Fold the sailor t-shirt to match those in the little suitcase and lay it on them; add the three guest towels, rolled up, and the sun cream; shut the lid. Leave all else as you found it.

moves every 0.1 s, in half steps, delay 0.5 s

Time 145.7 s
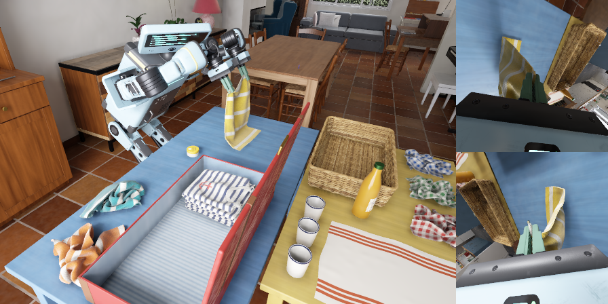C533 R511619558551584483425554539004e434594514 L533620602545584470577447465003e522597689

R483522507 L484522509
hold
L500500500
R502500499
hold
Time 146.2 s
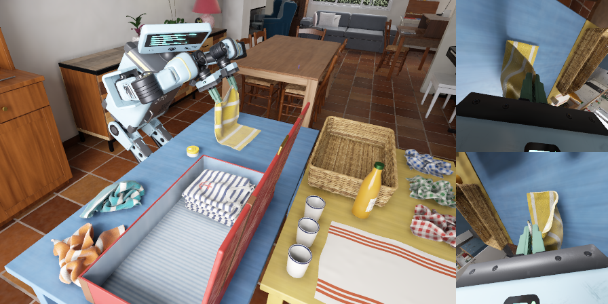C533 R498635564551584483425553539004e430600509 L519636608545585471577447464003e524604694

hold
hold
hold
hold
hold
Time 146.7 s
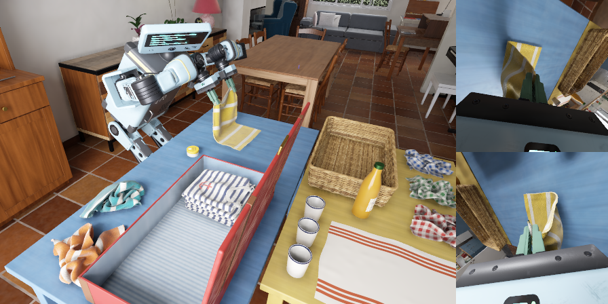C533 R497636565551585483425553539004e430601509 L519637609544585471577447464003e524605694

hold
hold
hold
hold
hold
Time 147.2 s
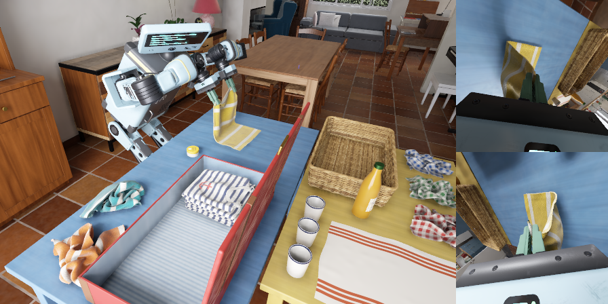C533 R497636565551585483425553539004e430601509 L519637609544585471577447464003e524605694

hold
hold
B495500500
B482500500
R496498501 B467500500
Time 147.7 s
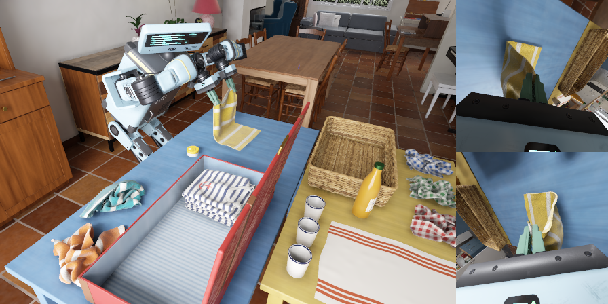C533 R497636565551585483425553539004e430601509 L519637609544585471577447464003e524604694

B454500500
B446500500
B443500500
B446500500
B455500500
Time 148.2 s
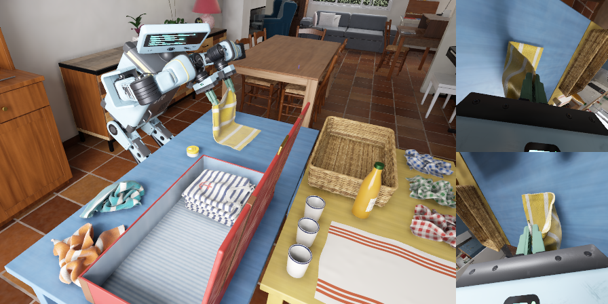C533 R494637566550585483424552539004e428601510 L515638610544585471577448464003e522605695

B468500500
B482500500
hold
hold
hold
